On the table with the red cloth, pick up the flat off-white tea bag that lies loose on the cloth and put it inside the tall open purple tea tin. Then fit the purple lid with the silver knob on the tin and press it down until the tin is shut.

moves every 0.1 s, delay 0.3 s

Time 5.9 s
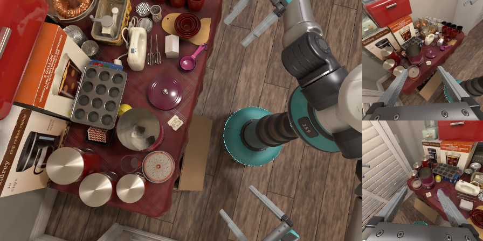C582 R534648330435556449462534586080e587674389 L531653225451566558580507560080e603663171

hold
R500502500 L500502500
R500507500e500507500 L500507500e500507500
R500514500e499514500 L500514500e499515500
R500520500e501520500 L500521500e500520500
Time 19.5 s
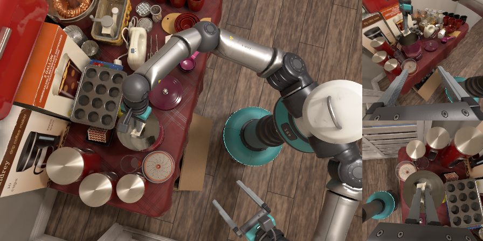C582 R461704274484593468410500544008e517669338 L531686225451566557580507560080e603696171

hold
hold
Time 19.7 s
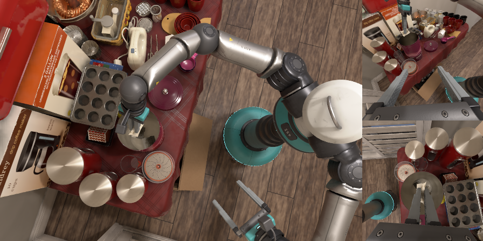C582 R460704274484593468410500544008e517669337 L531686225451566557580507560080e603696171

hold
hold
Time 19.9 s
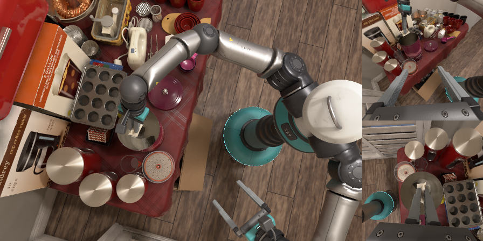C582 R460704274484593468410500544008e517669336 L531686225451566558580507560080e603696171

hold
hold
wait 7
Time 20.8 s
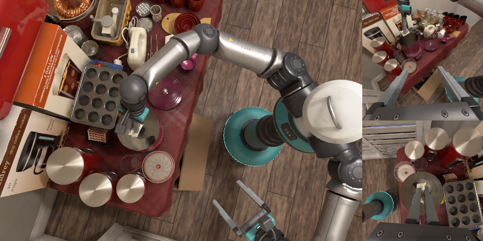C582 R460704274484593468410500544008e517669336 L531686225451566558580507560080e603696171

hold
hold
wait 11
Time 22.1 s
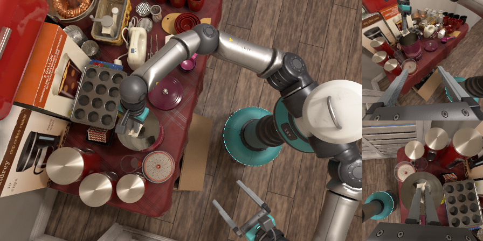C582 R460704274484593468410500544008e517669336 L531686225451566558580507560080e603696171

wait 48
R499509499
R498519497
R496532494
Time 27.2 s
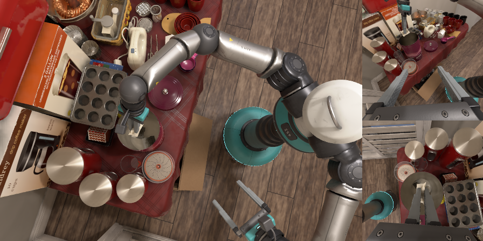C582 R460704274484593468410500544008e517669336 L531686225451566558580507560080e603696171

R495541491
R495545489e496514496
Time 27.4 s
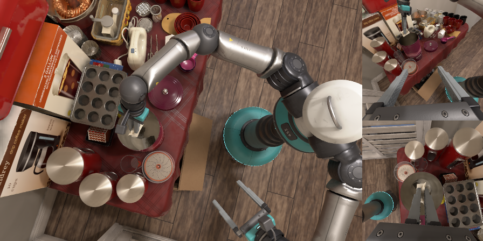C582 R460706274484593468410500544008e517670337 L531686225451566558580507560080e603696171

R495545489
R496544491
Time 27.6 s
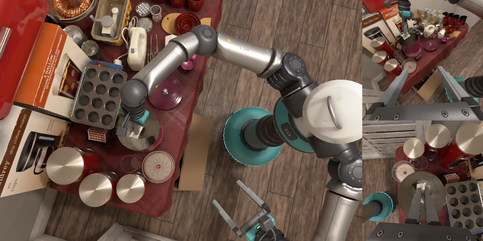C582 R459712272484593468410500544008e516673337 L531686225451566558580507560080e603696171

R496543494
R498541496
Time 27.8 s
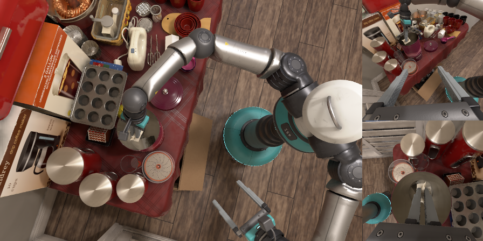C582 R458722270484593468410500544008e515676336 L531686225451566557580507560080e603696171

R499538498
R500532499
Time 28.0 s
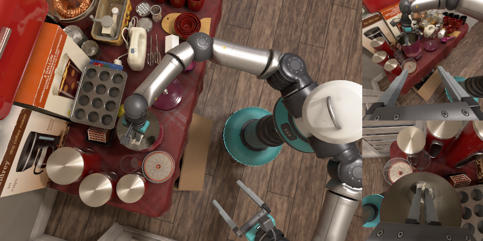C582 R457732268484593468410500544008e514680335 L531686225451566558580507560080e602696171

R500524499
R500515500
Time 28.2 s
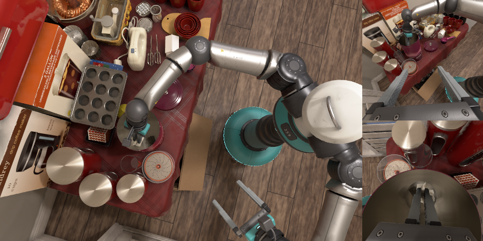C582 R456741267484593468410500544008e514684334 L531686225451566558580507560080e602696171

R500508500500500500524
hold
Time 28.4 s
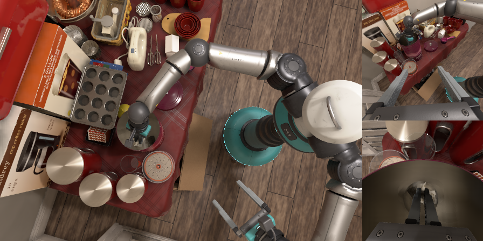C582 R456749267484593468410500544008e513687333 L531686225451566558580507560080e602696171

hold
R500500500
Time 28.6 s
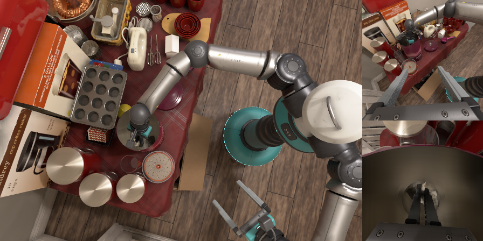C582 R456753267484593468410500544008e513689333 L531686225451566558580507560080e602696171

hold
hold
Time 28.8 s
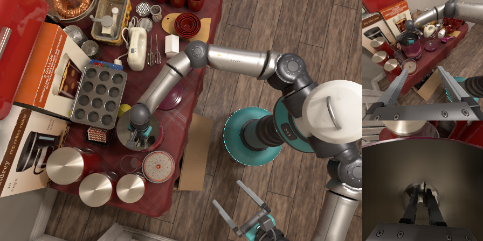C582 R456753267484593468410500544024e513689333 L531686225451566558580507560080e602696171

hold
hold
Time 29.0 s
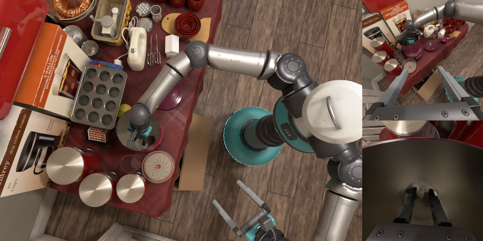C582 R456753267484593468410500544032e513689333 L531686225451566558580507560080e602696171

hold
R500498500
R500490500
R500478500
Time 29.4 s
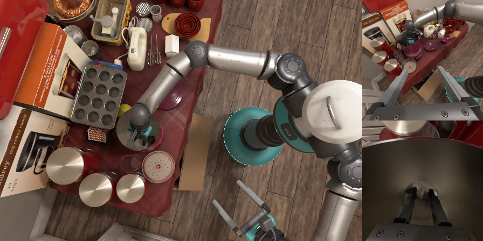C582 R456753267484593468410500544032e513689333 L531686225451566558580507560080e602696171

R500464501
R501455502
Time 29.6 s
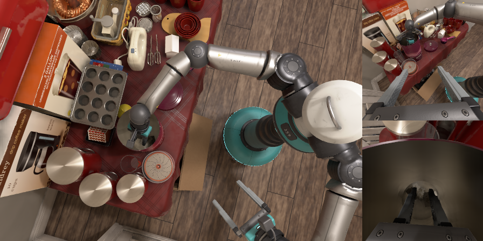C582 R456753267484593468410500544032e513689333 L531686225451566558580507560080e602696171

R502451504
R503449505
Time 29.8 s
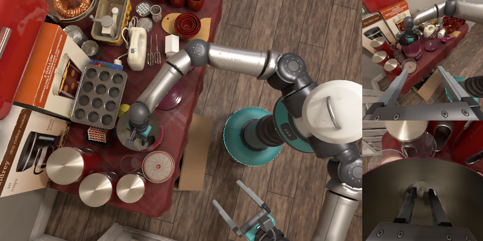C582 R456747267484593468410500544032e513687334 L531686225451566558580507560080e602696171

R503450507e504476501
R504452510500501500503
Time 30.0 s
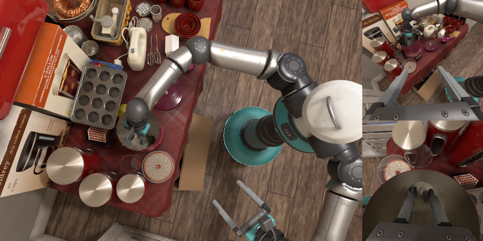C582 R456736267484593468410500544032e514683334 L531686225451566558580507560080e602696171

R509456518499503501500
R515465528498505502505
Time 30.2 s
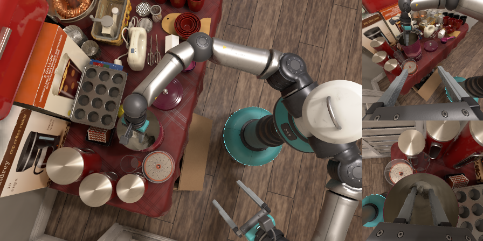C582 R457725268484593468410500544032e514679335 L531686225451566558580507560080e602696171

R519481536497507502500
R522495542496510503503
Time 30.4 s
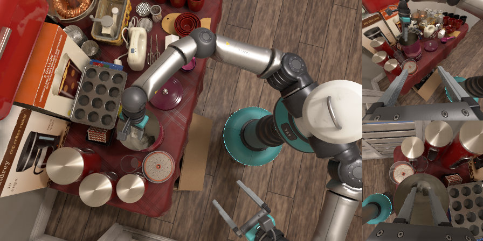C582 R458714271483593468411500545035e516673335 L531686225451566558580507560080e602696171

R523505543496511504500
R522510543496511504500
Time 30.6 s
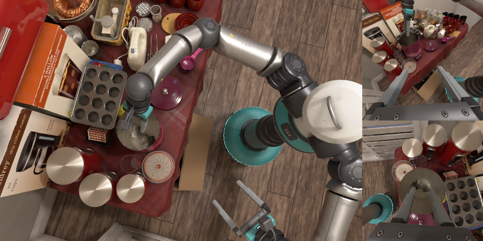C582 R462707278480592466413499549037e518671342 L531686225451566558580507560080e603696171

R521518539496511503500
R519526536495512504503
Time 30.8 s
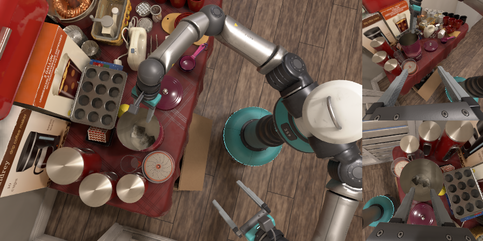C582 R467707288474590466418498557040e523673354 L531686225451566558580507560080e603696171

R516534532495512504500
R514538528496511503500
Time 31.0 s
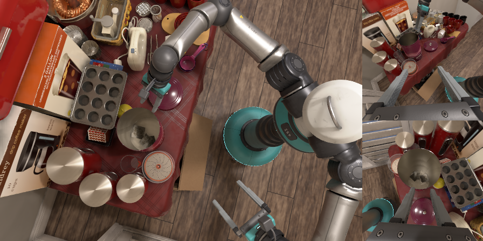C582 R472710297468588465423497564040e530678365 L531686225451566558580507560080e603696171

R512542524496510503500
R511543521496510504500e535519518
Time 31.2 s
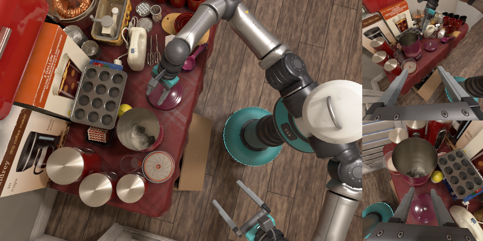C582 R476716305461585465429497571043e538684374 L531686225451566558580507560080e603696171

R510545520496510504500e533518514
R508542518496510504500
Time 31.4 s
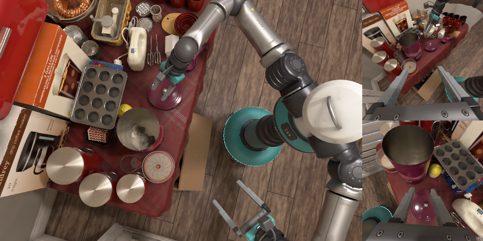C582 R478725311456583466436498577043e546689380 L531686225451566558580507560080e602696171

R507535514496508503500
R506526511498506502500
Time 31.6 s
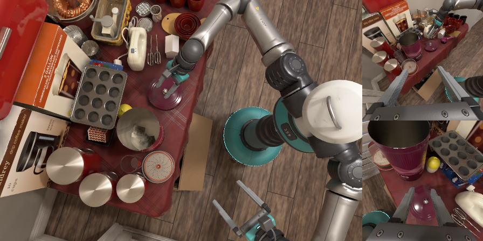C582 R481735316451581467442498582043e554693384 L531686225451566558580507560080e602696171

R503516507499504501500
R502508504
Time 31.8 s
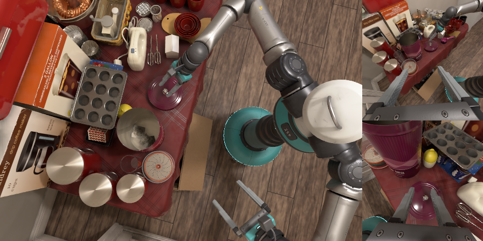C582 R483744320446578468448499586043e561696387 L531686225451566558580507560080e603696171

R501503502
R500501500
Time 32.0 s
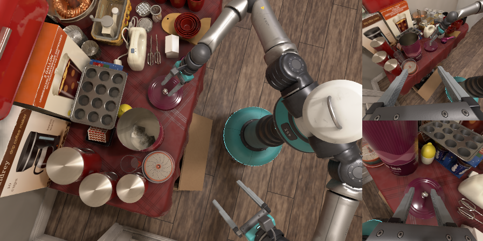C582 R484749322444577470452500588043e564697388 L531686225451566558580507560080e603696171

hold
hold
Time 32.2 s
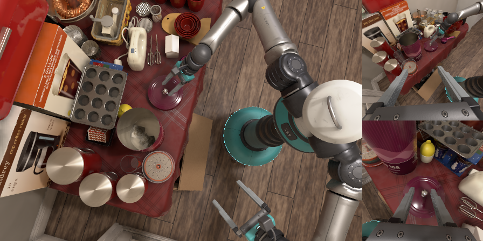C582 R484750322444577470452500588043e565698388 L531686225451566558580507560080e603696171

hold
R497507503
R493516506
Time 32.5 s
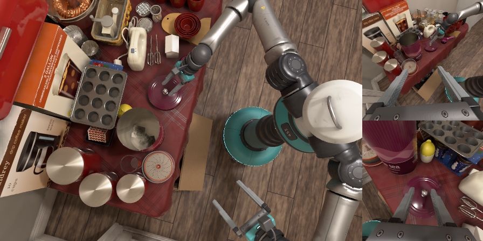C582 R484750322444577470452500588043e565698388 L531686225451566558580507560080e603696171

R492522503
R493525499
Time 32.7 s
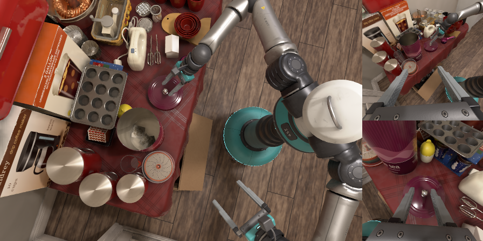C582 R484751322444577470452500588043e565698388 L531686225451566558580507560080e603696171

R495521498
R496515499
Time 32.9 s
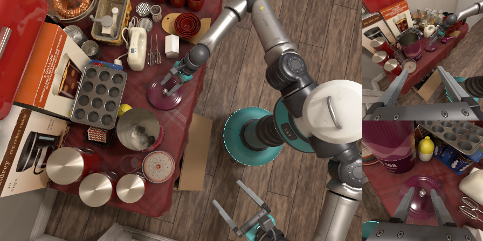C582 R482755324444577470452500588043e564697388 L531686225451566558580507560080e603696171

R497510499
R498506499
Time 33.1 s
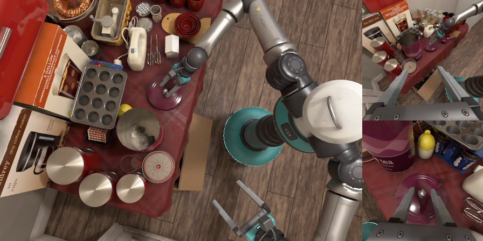C582 R481761323444577470452500588043e562697387 L531686225451566558580507560080e603696171

hold
hold
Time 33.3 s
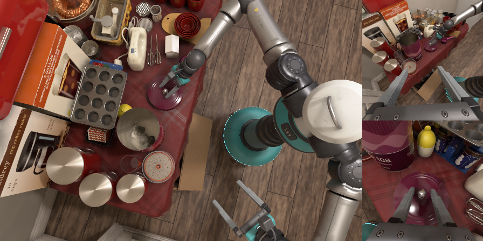C582 R480763323444577470452500588043e560696386 L531686225451566558580507560080e603696171

R500500500
hold
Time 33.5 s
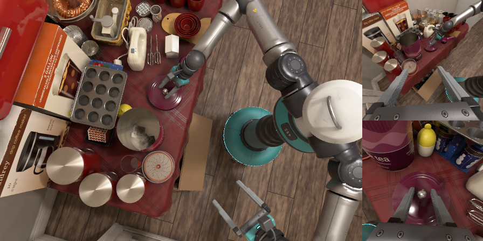C582 R479764323444577470452500588043e558696386 L531686225451566558580507560080e603696171

hold
R500500500500501500460
R500500500500501500460
R500500500500500500460
R500500500500499500466
